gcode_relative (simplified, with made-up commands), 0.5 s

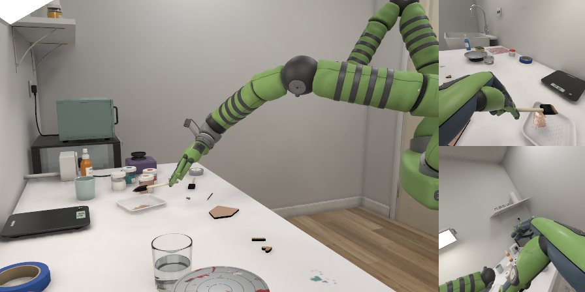R 586 -86 378, 52 80 -30, 84 -41 36, 118, tips 15 -28 141, 23 110 144, 6 110 144. L 844 301 88, 51 26 -82, 40 -92 -4, 0, tips 17 -38 145, 15 -57 144, 7 -34 75. Camera 258 1266 400, 40 -90 -17, -92 -40 -1

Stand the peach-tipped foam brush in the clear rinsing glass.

T1 G91 G1 X-0.3 Y0.0 Z0.2
T2 G91 G1 X-61.2 Y95.8 Z43.2 A-3.5 B12.9 C-5.0 S0.0
T2 M100 (middle) -0.1 0.2 -1.3
